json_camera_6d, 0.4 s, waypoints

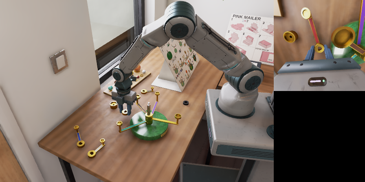R -57 101 1102, 3 81 58, 90 23 -37, 33. Base. Camera 758, -3 -81 -58
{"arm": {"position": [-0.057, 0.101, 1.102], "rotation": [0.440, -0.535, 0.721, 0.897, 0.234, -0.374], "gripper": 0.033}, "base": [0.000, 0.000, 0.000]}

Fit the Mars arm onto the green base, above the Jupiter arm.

{"arm": {"position": [-0.082, 0.032, 1.074], "rotation": [0.824, -0.351, 0.444, 0.565, 0.467, -0.680], "gripper": 0.000}, "base": [0.000, 0.000, 0.000]}
